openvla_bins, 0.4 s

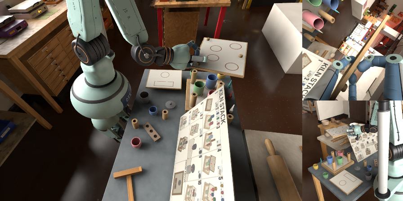R 209 -160 605, 94 0 34, 24 -69 -69, 10, tips 0 0 147, 17 10 108, -17 10 108. Base. Camera 705, -9 -64 -76

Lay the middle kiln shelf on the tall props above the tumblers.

142 145 188 125 105 102 36 128 128 128 128 128 128 128 129 127 128 128 128
